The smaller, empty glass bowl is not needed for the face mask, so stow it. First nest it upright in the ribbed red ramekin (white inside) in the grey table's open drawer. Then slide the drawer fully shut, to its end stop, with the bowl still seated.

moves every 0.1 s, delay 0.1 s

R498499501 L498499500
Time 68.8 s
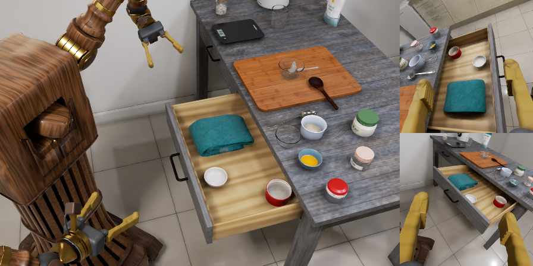C547 R451694372543529586589503455100e366627325 L472692518551545427414521453100e450607517

R498501500 L498501501
R498506500e514513501 L498506501e504507490
R498513501e514520501 L499513502e504514491
R499520501e514527501 L499520502e504521491
R499525501e515532501 L499525501e505525493
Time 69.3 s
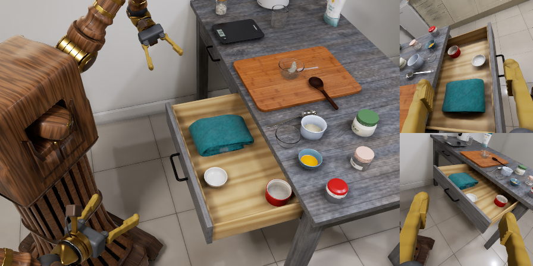C547 R451698372543529586589503455100e366632325 L471696518551545427414521453100e450611517

R499528500e516534501 L498528501e506527494
R498526500e515532501 L498527501e505526493
R498524500e514531501 L498524502e505525491
R498522501e513530501 L498523502e504524491
R499523501e514530501 L499523502e504524491
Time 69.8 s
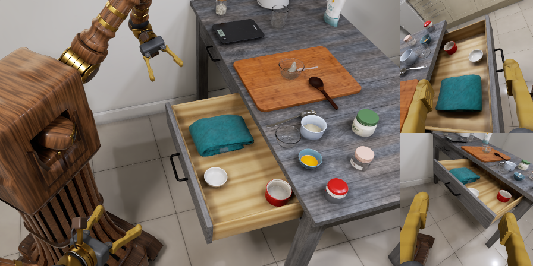C547 R451711372543529586589503455100e367644325 L471709518551545427414521453100e450623518

R499522501e513529502 L499523501e504524490
R498522500e513530502 L499523501e504524490
R498522500e513530502 L498522501e504524490
R498522500e513530501 L498522501e503524491
R499523501e513530501 L498523501e504524491
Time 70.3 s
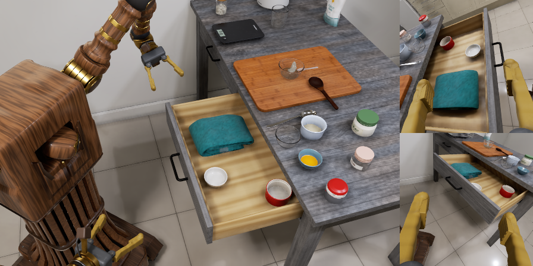C547 R451721372543529586589503455100e367655325 L471719518551545427414521453100e450634517

R499523501e513530501 L499523501e504524491
R499522500e513530501 L499523501e504524491
R498522500e512529502 L499522501e503524491
R498519500e511527502 L498519501e502522488
R498513501e510523503 L498513501e502518487
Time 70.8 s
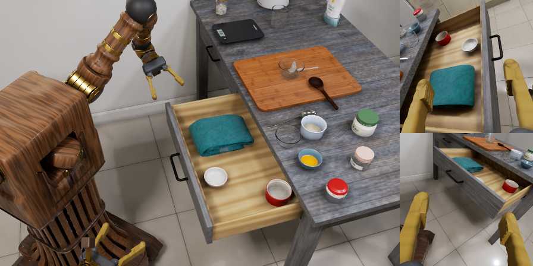C547 R451732372543529586589503455100e367665325 L471730518551545427414521453100e450645517

R499506501 L498507501e502510488
L499502502
hold
hold
hold
L504500498500496501500
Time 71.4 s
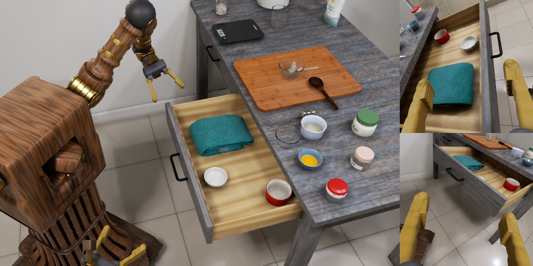C547 R451734372543529586589503455100e367668325 L471732518551545427414521453100e450647516

L511500495499492502500
L520499491499488503500
L525499489499485504500
L529499487499482505500e505496457
L531499487499481505500e504497452
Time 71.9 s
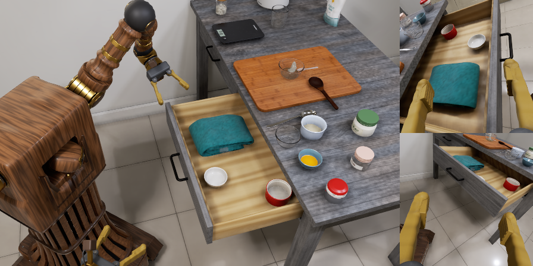C547 R451734373543529586589503455100e367668325 L480732514560547435422516440100e450645507

L532499486499480505500e501498449
L533498486499480505500e498499447
R498499500 L533498486499480505500e496500444
L534498486499480505500e494503442
L534498485499479506500e491506441
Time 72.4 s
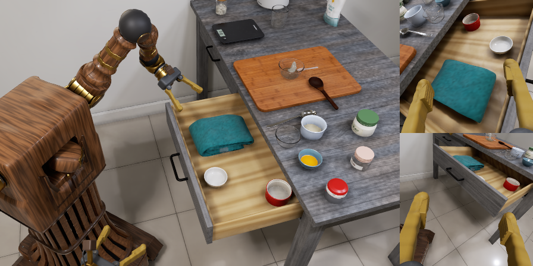C547 R451734372543529586589503455100e367668325 L494731508572551453441510420100e448643491

L535498484499479506500e489508441
L536497484499480506500e488511443
L537497484499480506500
L538497483499480506500e488512457
L539496482500480506500e489506472
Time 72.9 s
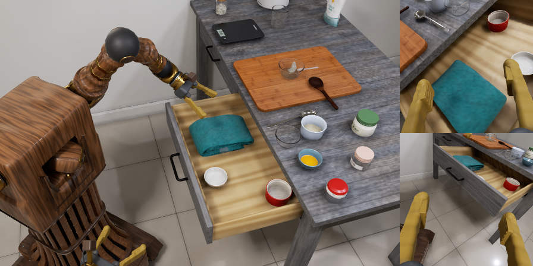C547 R451734372543529586589503455100e366668325 L513731500578559478471503404100e440645465

L541495480500481507500e493504483
L542495479500481508500
L541494480500484507500
L537495482500486507500
L531499485500489507500e524489567
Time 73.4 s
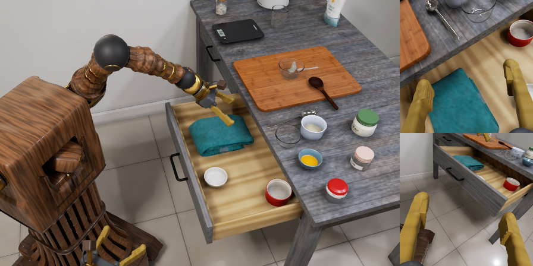C547 R451734372543529586589503455100e367668325 L530730491574567498497500400100e437644462

L528495487500493505500e531490605
L524488489500496502500e532501605
L521486490499498500500e531513577
L517491491499499502500e531521544
L516496492499499503500e531524522
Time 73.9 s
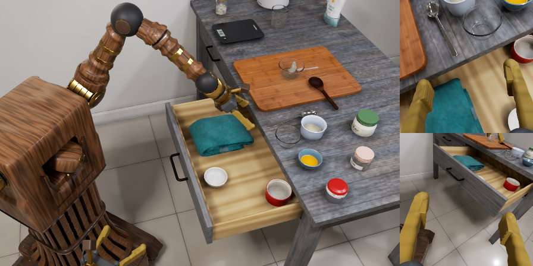C547 R451734372543529586589503455100e367668325 L544727484568573506509500400100e446641501

L522497490500499505500
L534496484500499506500
L543499481499500508500
L543506483499500508500
L535511489499500506500
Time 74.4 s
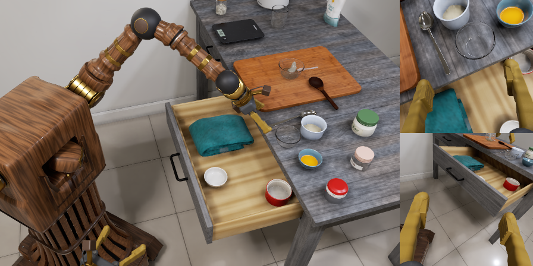C547 R451734372543529586589503455100e366668325 L559725477560580507510501401100e461655506

L524514495
L513512499
L505507500
hold
hold
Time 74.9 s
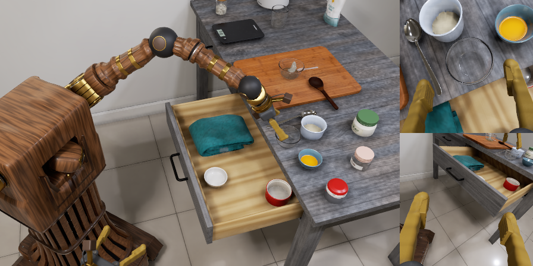C547 R451734372543529586589503455100e366668325 L569730475557582506510501401100e468664503

hold
hold
hold
L496498501
hold
hold
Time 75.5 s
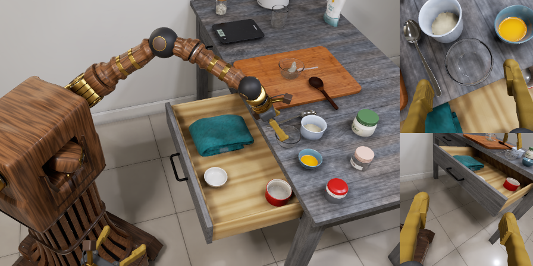C547 R451734372543529586589503455100e367668325 L569730475557582506510501400100e467663503

hold
L502505499499500500500
L507512498
L510518499
L511520500
L509517501
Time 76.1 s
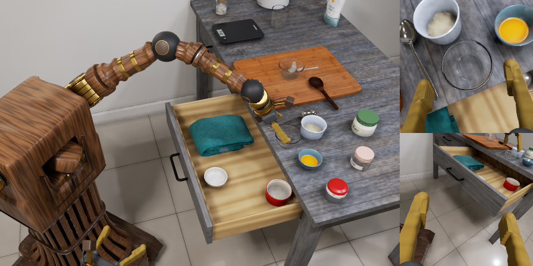C547 R451734372543529586589503455100e366668325 L572734474557582506510500400100e470667502

L507515502
L506511502
L504509502
L501506502
hold
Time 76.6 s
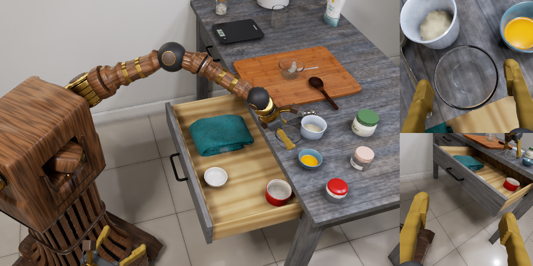C547 R451734372543529586589503455100e366668325 L577741474557582505510500400100e474675499

hold
hold
L497498501500500500480
hold
hold
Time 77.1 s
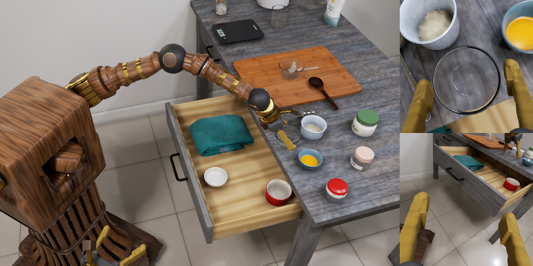C547 R451734372543529586589503455100e367668325 L577742475557582505510499400095e474675499

hold
hold
hold
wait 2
L494491500
L491484497
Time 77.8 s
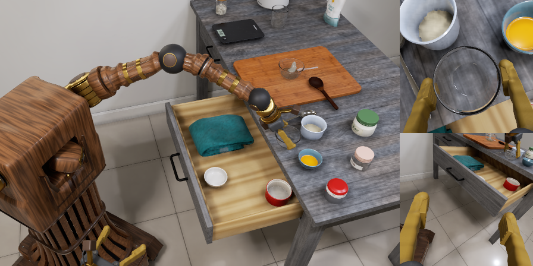C547 R451734372543529586589503455100e367668325 L577742475556582505510499400088e474676499

L482479490
L472481483
L462487474501499499500e489479478
L456494468500498499500e488479471
L455501464500497500500e489484465
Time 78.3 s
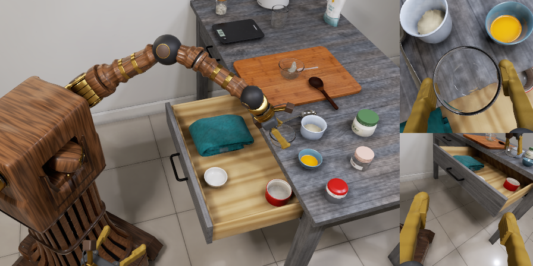C547 R451734372543529586589503455100e367668325 L569736469557582505510499401088e469666499

L459507463
L472517460500497501500
L485528458
L498536459500497500500
L505538463
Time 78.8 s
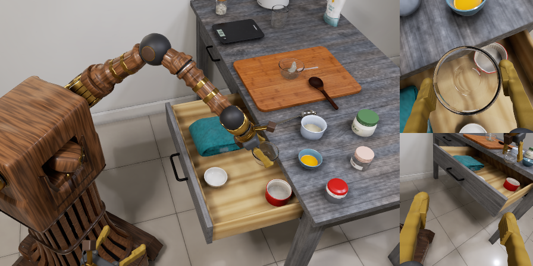C547 R451734372543529586589503455100e367668325 L554743449556582508515500401088e465661480

L507537470500498499500
L507535479
L507529489
L509522496
L512512502
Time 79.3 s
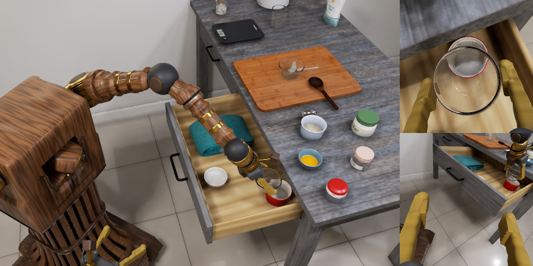C547 R451734372543529586589503455100e367668325 L558758438556582510517500402088e469674470

L514505505
L514500507
L512499506
L507498505
hold
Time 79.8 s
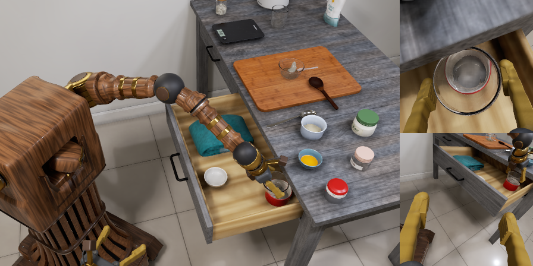C547 R451734372543529586589503455100e367668325 L566762439556582510517500401088e473684472

hold
hold
hold
hold
L497500501
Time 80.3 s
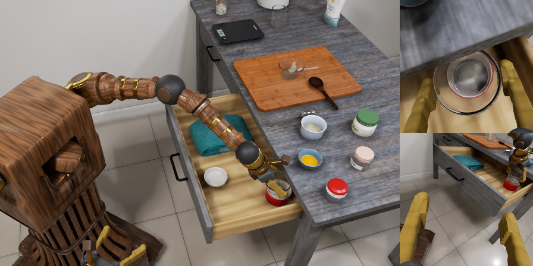C547 R451734372543529586589503455100e367668325 L567762439556582510517500401088e474684472

L498502501
L499503502
L500503502
L500503502
L499504502
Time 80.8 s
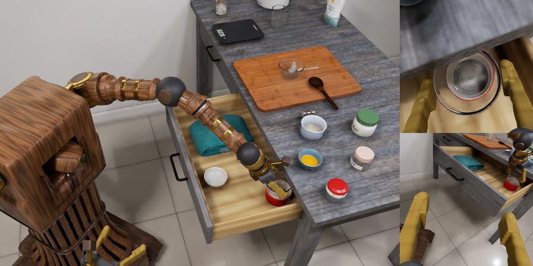C547 R451734372543529586589503455100e367668325 L568763439556582510517500401088e474686472

L498504502
L498503502
L497504501
L496504501
L495504501
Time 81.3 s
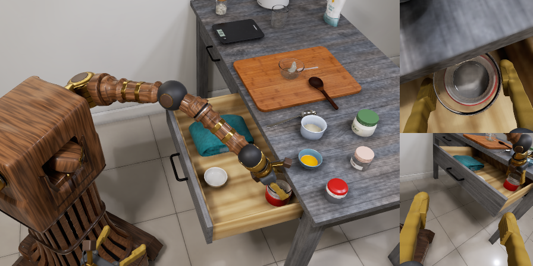C547 R451734372543529586589503455100e367668325 L569767440556582510517500402088e475690471

L495503501
L495504501
L495504501
L495503502500500500500
L495503502
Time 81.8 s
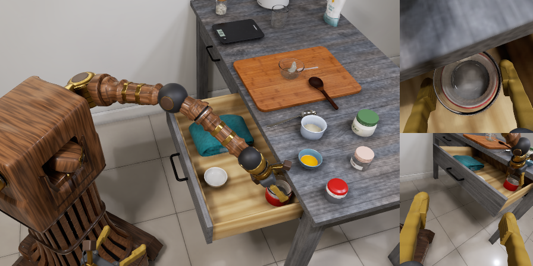C547 R451734372543529586589503455100e367668325 L569769440556582510517500401088e475692471

L495503502
R498499501 L495498502
hold
R499499501
hold
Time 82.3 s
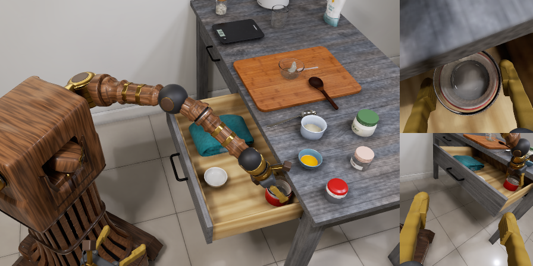C547 R451734372543529586589503455100e366668325 L569770440556582510517500402088e475693471

hold
hold
L495498502500500500512
hold
hold
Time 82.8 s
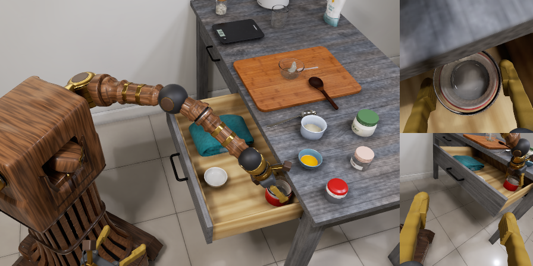C547 R451734373543529586589503455100e367668325 L569770440556582509517500402090e475693471

hold
hold
hold
L489492499
L482485498
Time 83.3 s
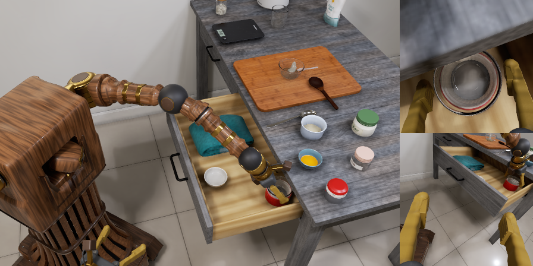C547 R451734373543529586589503455100e367668325 L569770440556582510517500402100e475692471

L473477496
L467474496500500500490
L459473497500499501500
L451474499500499503476
L444476500499498505500
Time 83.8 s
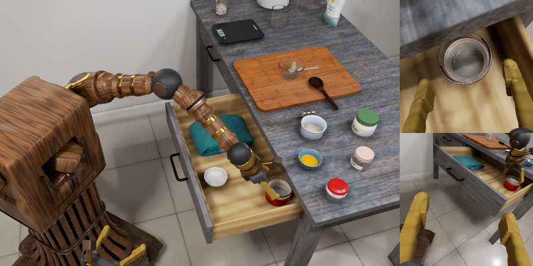C547 R451734373542529586589503455100e367668325 L558761438556582509518499402090e470676471

L439479502499497507483
L437483502499497507500e481473501
L435487502499497507478e480476499
L434491502499497507500e481480497
L433495502499497507478
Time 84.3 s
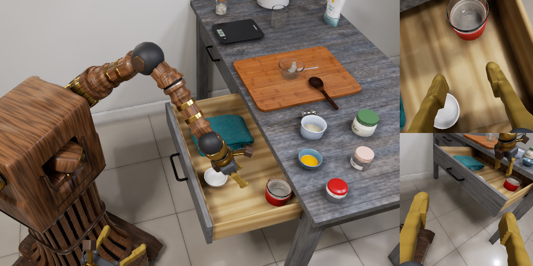C547 R451734373542529586589503455100e367668325 L529752439548587510522499402044e454652473

L433498501499497507500
L433499501499498507478
L434500501499498507500
L435503501499498506482
L444515502499498505500
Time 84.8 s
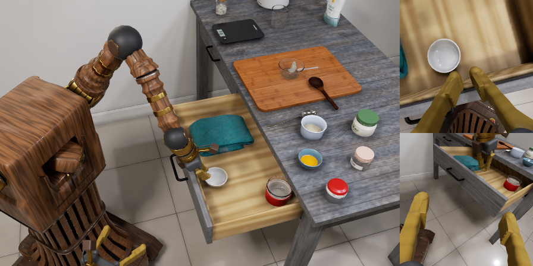C547 R451734373542529586589503455100e367668325 L499751440539592510526499403008e440641472

L455527502500498505500
L474538502e510522465
L490542502e516530462
L499537502e519531468
L501528502e519527478
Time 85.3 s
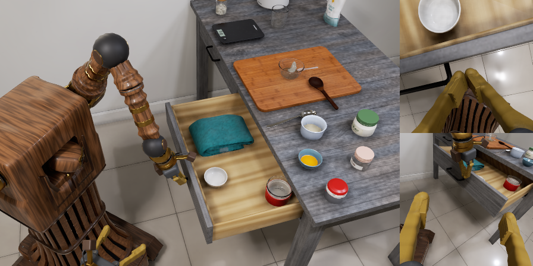C547 R451734373543529586589503455100e367668325 L485764440534593510528500404000e437645461

L500515502499500500500e517518489
Le515512497
hold
hold
hold
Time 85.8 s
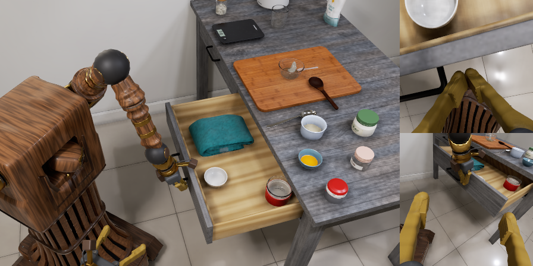C547 R451734373543529586589503455100e367668325 L486771441534594510528500404000e437650454

L504500502
L510500504
L515501505
L518501506
L525500508501500498500
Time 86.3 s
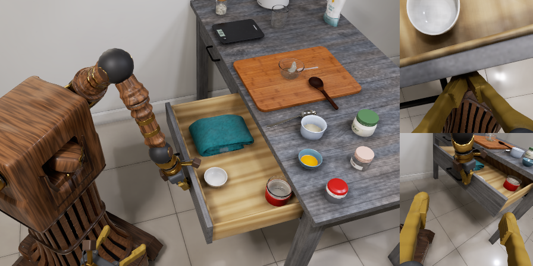C547 R451734373543529586589503455100e367668325 L489771442533594510528500404000e440650456

L534500511501500496500
L543500514501500494500
L549500516501501493500
L554500517502500493500
L555500518502500493500
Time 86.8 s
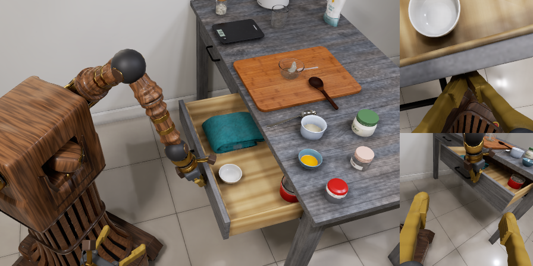C547 R451734372543529586589503455100e367668325 L505771446538592511528500404000e448654460

L555500518502500493500
L555500518502500492500
L555500518502500492500
L554500518502500492500
L554500517502500493500
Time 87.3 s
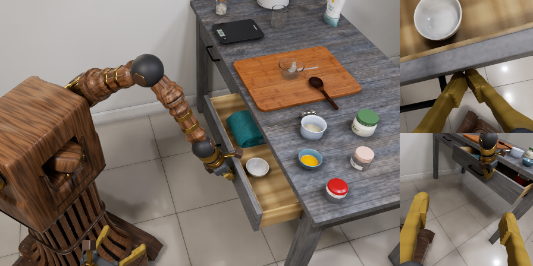C547 R451734372543529586589503455100e367667325 L531772454548587514528500404000e460662466

L553500517502500493500
L552500517502501493500
L550499516502501493500
L543499515501500494500
L536499512501500494500
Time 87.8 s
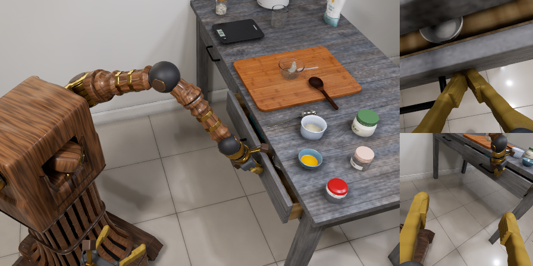C547 R451734373543529586589503455100e366668325 L559772462557580517528501404000e472677476

L525499509
L517499507501501497500
hold
L501499502
L498499500500500499500
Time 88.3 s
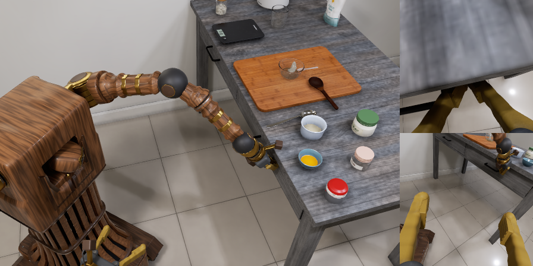C547 R451734373543529586589503455100e367668325 L569772466561577518528501404000e475683478

hold
hold
hold
hold
hold
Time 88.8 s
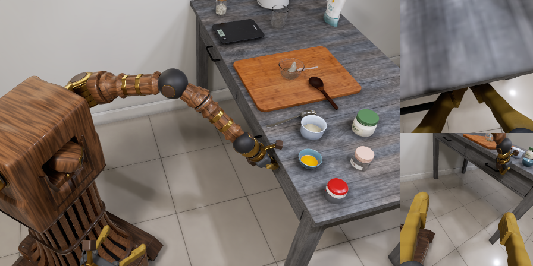C547 R451734373543529586589503455100e367668325 L569772466561577519528501404000e475684478

hold
L498499500
L499499500
hold
L498499500
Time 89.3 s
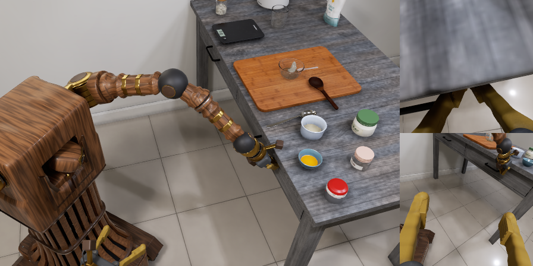C547 R451734373543529586589503455100e367668325 L570772466561577519528501404000e475684479

L498499500
L499499500
hold
L499499500
hold
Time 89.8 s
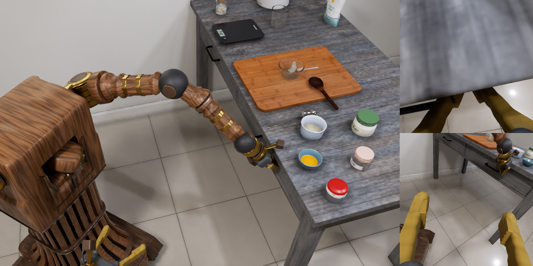C547 R451734373543529586589503455100e367668325 L570772466561577519528501404000e476684479

L500499500
hold
R499499501 L497499500
hold
hold
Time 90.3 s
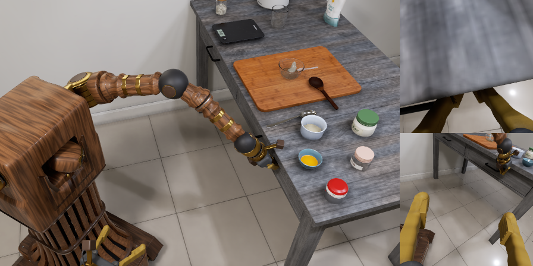C547 R451734373543529586589503455100e367668325 L570772466561577519528501404000e476684479

hold
hold
hold
L490498497500500499508
L482496494500500499517
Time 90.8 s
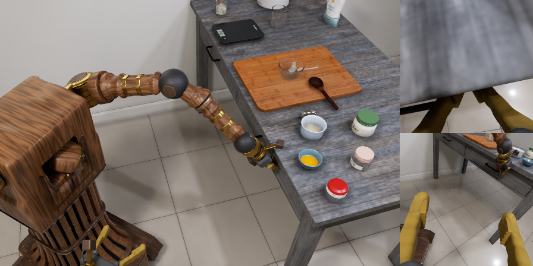C547 R451734373543529586589503455100e366667325 L570772466561577518528501404000e476684479

L470492489
L463487488500501500540
L459480488500501500537
L458474488500500500540
L460473489500500500536
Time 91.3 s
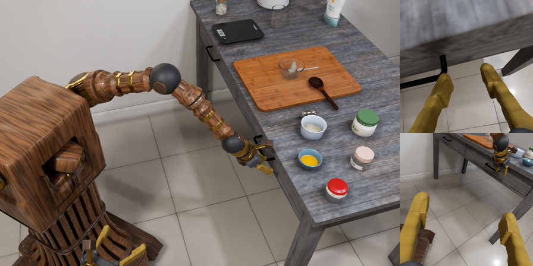C547 R451734373542529586589503455100e367667325 L559767462562577518528500404051e469673472

L464476490500500501528
L472482492
L480488494
L487494497
L493497499
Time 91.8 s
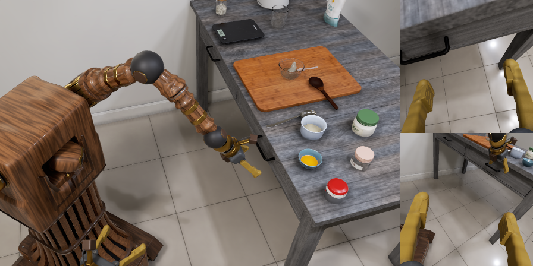C547 R451734373543529586589503455100e367667325 L545757458561577518528500404100e458660467

hold
hold
hold
hold
hold
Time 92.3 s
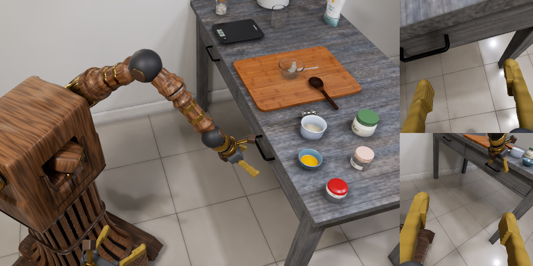C547 R451734373543529586589503455100e366667325 L544757458561577518528500404100e457659467

hold
hold
hold
hold
hold
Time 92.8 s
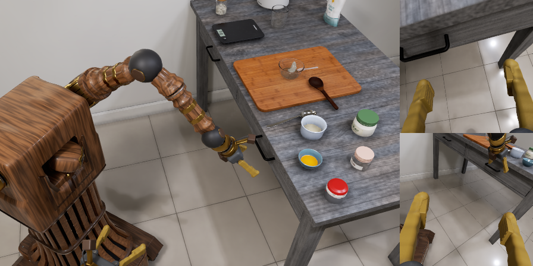C547 R451734373543529586589503455100e366667325 L544757458561577518528500404100e457659467

hold
hold
hold
hold
hold
